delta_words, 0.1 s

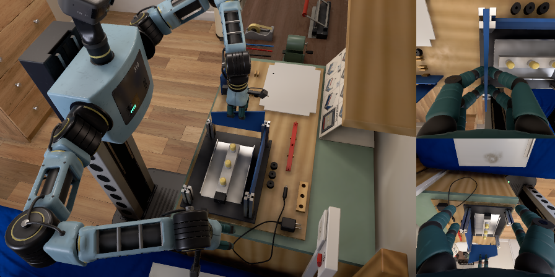R -69 786 297, 6 95 32, -98 0 18, 100, tips 18 -58 131, 19 58 131, -19 58 131, -19 -58 131. L 30 823 726, 0 100 2, -28 2 -96, 0, tips 19 8 130, 19 -6 131, -19 -6 130, -19 8 130. Base. Camera 1793, -7 79 61, 100 9 0

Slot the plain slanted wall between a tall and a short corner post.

R right 0 close 1t500500500i500500500m500500500r500500500 L left 1 down 7t500475484i500538468m500536472r500464472 B500500500
